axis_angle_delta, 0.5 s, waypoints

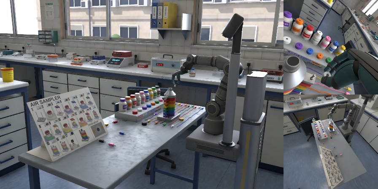R 381 -96 228, 5 14 -99, 95 -31 0, 10, tips 12 26 105, 18 48 105, 3 49 105. Base. Camera -364 1621 606, 50 -84 -24, -86 -51 1

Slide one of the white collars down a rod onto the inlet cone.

position: -0.3 0.3 -0.8; rotation: 0.26 0.31 0.92 0.7; gripper: 0.0; thumb: 0.1 0.8 -0.2; index: -0.1 -0.5 -0.2; middle: 0.0 -0.3 -0.1
base: 0.0 0.0 0.0
